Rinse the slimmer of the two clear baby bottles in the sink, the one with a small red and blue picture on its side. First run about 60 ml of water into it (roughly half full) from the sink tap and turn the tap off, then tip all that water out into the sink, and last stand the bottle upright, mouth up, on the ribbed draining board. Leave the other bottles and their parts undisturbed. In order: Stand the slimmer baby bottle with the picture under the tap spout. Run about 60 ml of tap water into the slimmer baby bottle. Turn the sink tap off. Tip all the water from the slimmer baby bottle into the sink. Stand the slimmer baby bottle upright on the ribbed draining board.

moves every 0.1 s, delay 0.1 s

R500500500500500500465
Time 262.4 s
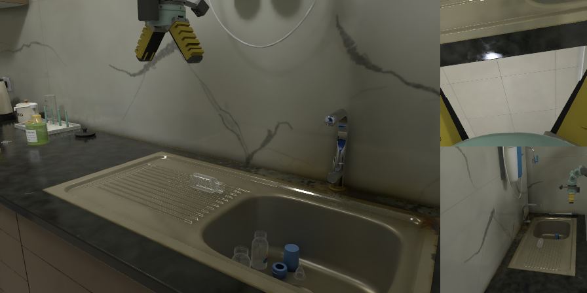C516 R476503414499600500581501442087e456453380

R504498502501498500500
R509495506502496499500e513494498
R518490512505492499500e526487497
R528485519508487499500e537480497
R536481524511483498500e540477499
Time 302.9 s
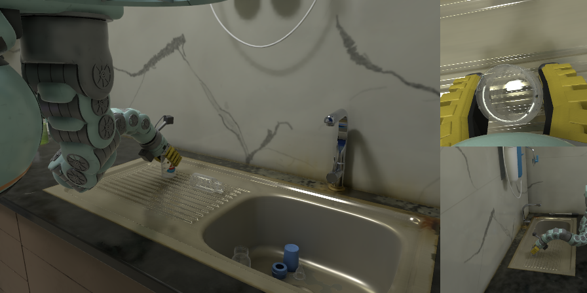C516 R460582506539574555582500442043e421556444

hold
hold
hold
hold
R499498498
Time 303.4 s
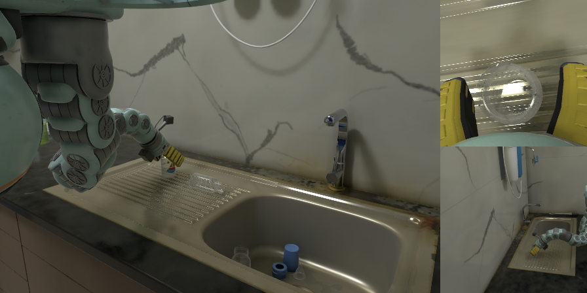C516 R460582506539574555582500442068e421556444

R497495496
R494489492
R490483488
R487477484
R486473481
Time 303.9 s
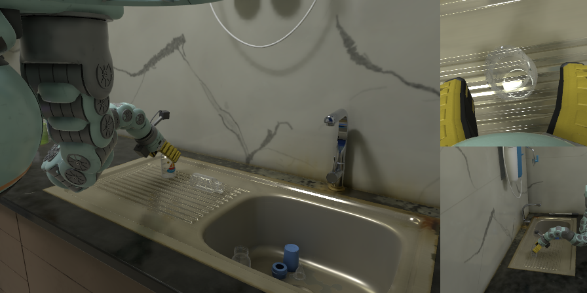C516 R456573500538574555582500443068e415552441

R485472479
R485472479499500500500
R488478483
R491486490
R496494494
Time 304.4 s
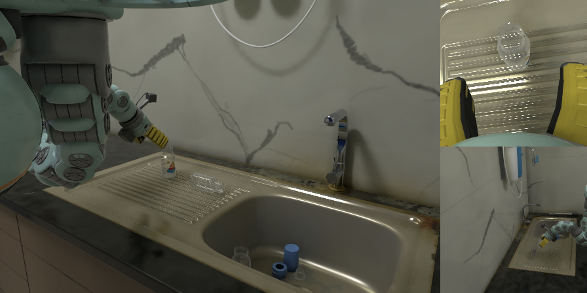C516 R449562491538574555582500443068e407545438

hold
R500499500500500501500
hold
R500500500500500500500
hold
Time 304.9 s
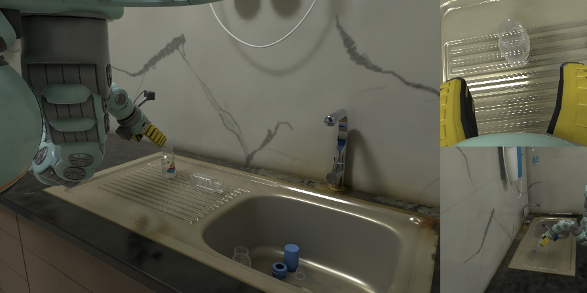C516 R449561491538575555582500443068e407545438

hold
hold
hold
hold
hold
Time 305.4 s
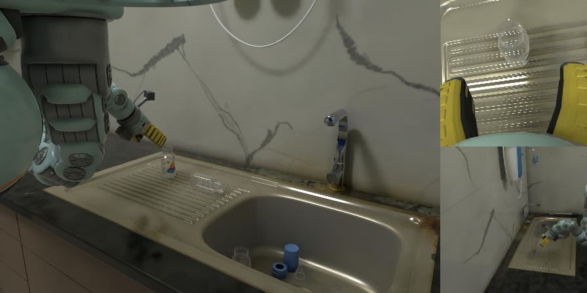C516 R449561491538575555582500443068e407545438

hold
hold
hold
hold
hold
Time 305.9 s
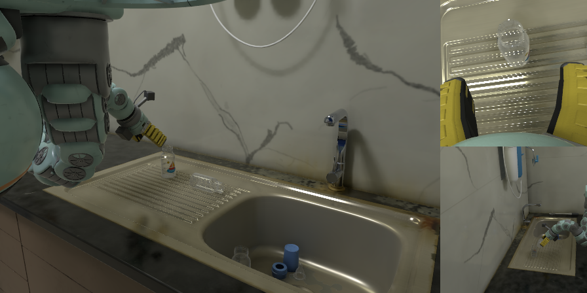C516 R449561491538575555582500443068e407545438

hold
hold
hold
hold
hold
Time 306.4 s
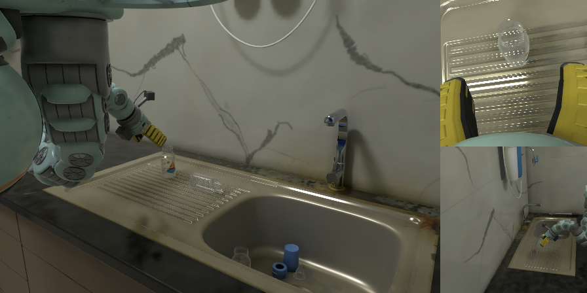C516 R449561491538575555582500443068e407545438

done
